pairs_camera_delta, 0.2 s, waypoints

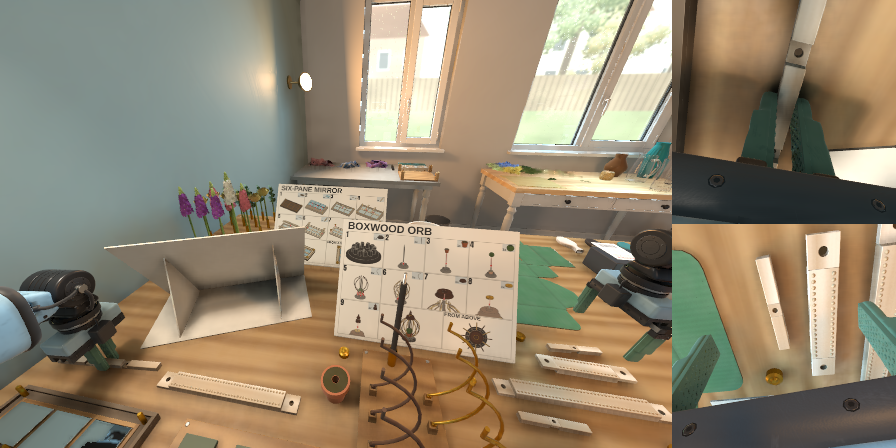R 586 230 508, -6 89 45, -8 45 -89, 110. L -518 308 526, 0 90 43, 8 -43 90, 13. Base. Head -6 26. Camera 514, 0 -90 -44

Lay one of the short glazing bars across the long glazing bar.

R: position x=+2 y=+0 z=+7 rotation rx=-1.0 ry=+2.3 rz=-1.6 | L: position x=+0 y=+0 z=+0 rotation rx=-0.1 ry=+0.1 rz=-0.1 grip=-13 | base forward=+0 left=+0 turn_left=+0.0 | head pan=+0.1 tilt=+0.0
